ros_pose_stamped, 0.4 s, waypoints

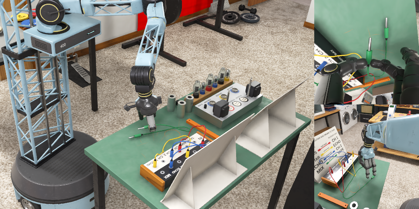R 722 -81 102, 14 12 -98, -71 71 -1, 5, tips 0 -10 156, 30 96 176, 0 18 159, -30 95 176. Base. Camera 1485 -1294 1184, -43 71 -55, 83 55 5
pose: {position: {x: 0.7217, y: -0.0807, z: 0.1025}, orientation: {x: -0.381, y: 0.920, z: 0.030, w: 0.086}}
gripper: {position: 0.0053}
thumb: {thumb_x: 0.0000, thumb_y: -0.0103, thumb_z: 0.1561}
index: {index_x: 0.0303, index_y: 0.0959, index_z: 0.1757}
middle: {middle_x: 0.0000, middle_y: 0.0184, middle_z: 0.1589}
ring: {ring_x: -0.0303, ring_y: 0.0952, ring_z: 0.1757}
base: {forward: 0.0000, left: 0.0000, turn_left: 0.000}

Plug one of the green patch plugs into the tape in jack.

pose: {position: {x: 0.7997, y: -0.0524, z: 0.1773}, orientation: {x: -0.249, y: 0.930, z: 0.022, w: 0.269}}
gripper: {position: 0.0000}
thumb: {thumb_x: 0.0000, thumb_y: 0.0041, thumb_z: 0.1468}
index: {index_x: 0.0303, index_y: 0.0955, index_z: 0.1759}
middle: {middle_x: 0.0000, middle_y: -0.0060, middle_z: 0.1445}
ring: {ring_x: -0.0303, ring_y: 0.0949, ring_z: 0.1758}
